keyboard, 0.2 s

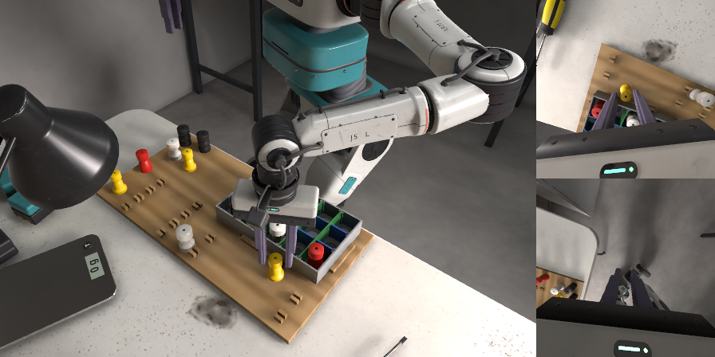R -265 459 1111, 0 100 0, 46 0 89, 24. L 9 601 436, 1 100 0, -99 1 16, 36. Base. Camera 669, -1 68 73, 100 1 0

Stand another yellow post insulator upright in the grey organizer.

L> f4 x36
